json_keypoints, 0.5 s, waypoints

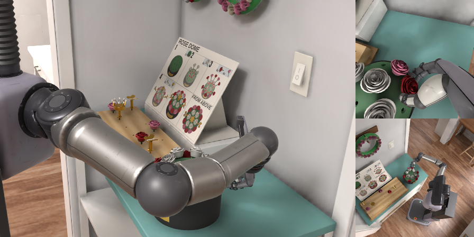R 366 -380 960, -10 81 -58, 67 -38 -64, 35, tips 13 14 104, 20 60 105, 5 62 105, -8 37 47. Base. Camera -460 -766 1503, 78 50 -39, 55 -84 3
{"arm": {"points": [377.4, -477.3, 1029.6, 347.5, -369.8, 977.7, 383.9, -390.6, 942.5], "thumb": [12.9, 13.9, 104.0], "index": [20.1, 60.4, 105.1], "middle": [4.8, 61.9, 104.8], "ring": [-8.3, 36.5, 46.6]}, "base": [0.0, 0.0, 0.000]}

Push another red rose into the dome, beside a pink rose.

{"arm": {"points": [377.6, -476.8, 1029.5, 346.9, -368.8, 978.3, 384.9, -390.5, 941.6], "thumb": [12.9, 12.2, 104.0], "index": [20.0, 62.2, 105.0], "middle": [4.7, 63.8, 104.8], "ring": [-8.3, 36.6, 46.7]}, "base": [0.1, 0.2, 0.000]}
